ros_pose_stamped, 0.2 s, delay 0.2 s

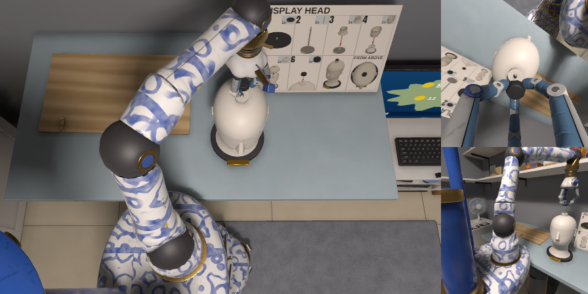R 434 -170 370, -1 0 -100, -1 100 0, 27, tips 0 -19 146, 20 11 146, -19 11 146. Base. Camera -29 -116 1213, 33 0 -94, 1 -100 0
pose: {position: {x: 0.4341, y: -0.1699, z: 0.3696}, orientation: {x: 0.006, y: -1.000, z: 0.001, w: 0.007}}
gripper: {position: 0.0269}
thumb: {thumb_x: 0.0000, thumb_y: -0.0193, thumb_z: 0.1460}
index: {index_x: 0.0204, index_y: 0.0114, index_z: 0.1456}
middle: {middle_x: -0.0186, middle_y: 0.0109, middle_z: 0.1458}
base: {forward: 0.0000, left: 0.0000, turn_left: 0.000}

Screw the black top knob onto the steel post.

pose: {position: {x: 0.4333, y: -0.1717, z: 0.3375}, orientation: {x: 0.005, y: -1.000, z: 0.001, w: 0.008}}
gripper: {position: 0.0120}
thumb: {thumb_x: 0.0005, thumb_y: -0.0060, thumb_z: 0.1399}
index: {index_x: 0.0039, index_y: 0.0018, index_z: 0.1376}
middle: {middle_x: -0.0032, middle_y: 0.0014, middle_z: 0.1378}
